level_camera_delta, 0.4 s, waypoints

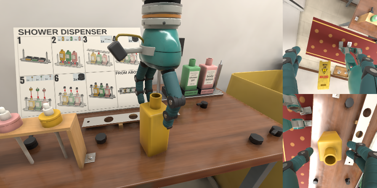R 29 147 227, -1 100 0, -40 0 92, 75, tips 0 -47 145, 12 46 146, -12 45 146. L -445 -89 -54, 0 100 0, 89 0 45, 126, tips 0 75 145, 12 -74 147, -12 -74 147. Base. Head -27 27. Camera 263, 0 45 89, 100 0 0

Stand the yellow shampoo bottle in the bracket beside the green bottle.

R499513501500500500501t500500500i500500500m500500500 L500500500
